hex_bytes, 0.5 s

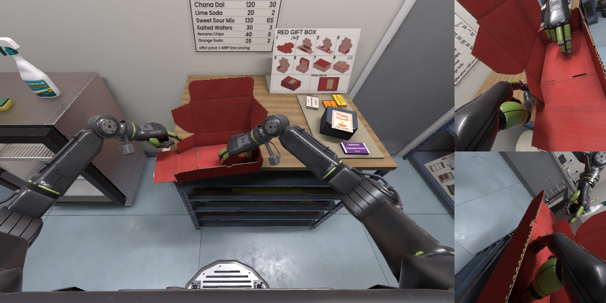R 36 570 413, -4 98 20, -100 -2 -9, 90, tips 15 -6 125, 23 100 126, 7 97 126, -10 40 65, -22 40 58. L -235 536 442, 11 99 9, -77 14 -62, 0, tips 32 -78 95, 28 -110 121, 5 -40 64, -10 -37 59, -22 -37 55. Base. Head 0 52. Camera 1437, 0 78 62, 100 0 0

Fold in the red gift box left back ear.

8038057FD8008008003B88057CC7F07F98107FB7FD81D8008017FF7CD8068007E8BA06E78A884778C57BFFF800800800800800800800800800800800800800800800800800800800800
